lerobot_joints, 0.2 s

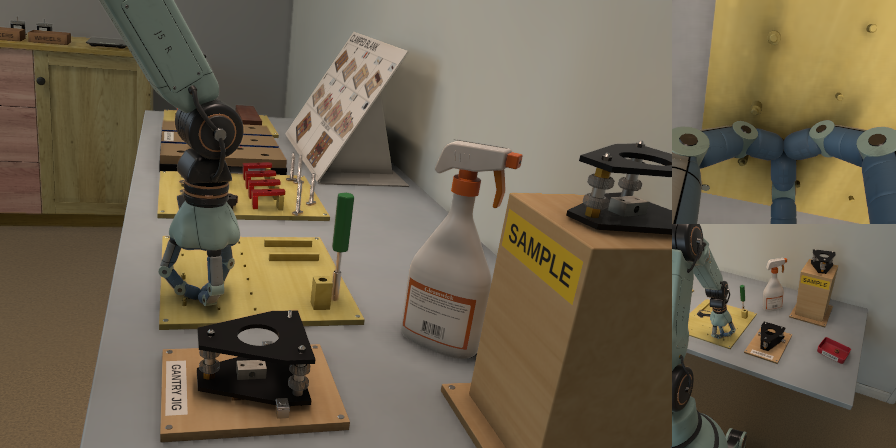R joints -3 21 116 -1 32 28, 409 24 0, 0 0 -100, 91 -41 0, 2, tips 0 -9 132, 8 4 132, -8 4 132. Torso joints 156. Base. Camera 204 -803 440, 41 84 -34, 91 -40 10
{"j1.pos": -3.2, "j2.pos": 21.5, "j3.pos": 115.6, "j4.pos": -1.0, "j5.pos": 31.8, "j6.pos": 27.9, "grip.pos": 2, "thumb_x.pos": 0.0, "thumb_y.pos": -9.3, "thumb_z.pos": 131.8, "index_x.pos": 7.9, "index_y.pos": 4.4, "index_z.pos": 132.1, "middle_x.pos": -8.0, "middle_y.pos": 4.3, "middle_z.pos": 132.0, "t1.pos": 156.2, "forward.pos": 0.0, "left.pos": 0.0, "turn_left.pos": 0.0}

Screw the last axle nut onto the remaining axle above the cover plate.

{"j1.pos": -2.9, "j2.pos": 20.1, "j3.pos": 115.3, "j4.pos": -0.9, "j5.pos": 33.4, "j6.pos": 25.2, "grip.pos": 0, "thumb_x.pos": 0.0, "thumb_y.pos": -6.9, "thumb_z.pos": 130.0, "index_x.pos": 4.2, "index_y.pos": 1.9, "index_z.pos": 129.3, "middle_x.pos": -4.3, "middle_y.pos": 1.7, "middle_z.pos": 129.2, "t1.pos": 156.2, "forward.pos": 0.1, "left.pos": 0.2, "turn_left.pos": 0.0}
